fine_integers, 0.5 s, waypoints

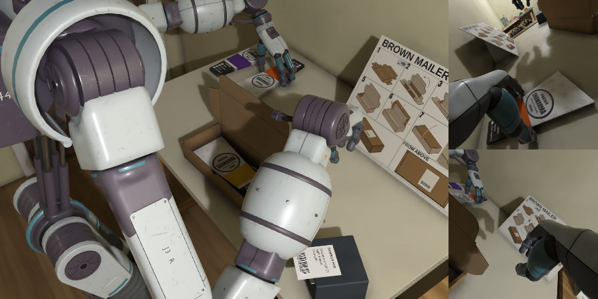R 492 -312 986, 16 4 -99, 96 25 17, 26, tips 21 35 153, 30 81 154, 6 82 155. L 752 202 820, 0 -2 -100, -2 100 -2, 95, tips 22 0 154, 30 -116 155, 6 -116 154. Base. Camera -186 -835 1762, 42 61 -67, 79 -61 -7
49171,-31178,98577,18589,23982,2013,2642,2139,3468,15309,3012,8120,15445,629,8180,15454,75229,20250,82042,240,-31390,266,9544,2173,-5,15367,3024,-11576,15493,568,-11603,15438,0,0,0

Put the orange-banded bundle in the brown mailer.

49172,-31180,98576,18589,23982,2013,2616,2154,3437,15315,3011,8137,15450,633,8110,15370,75222,20250,81771,240,-31387,264,6397,2117,-936,15340,3019,-10610,15492,574,-10446,15439,-7,0,1
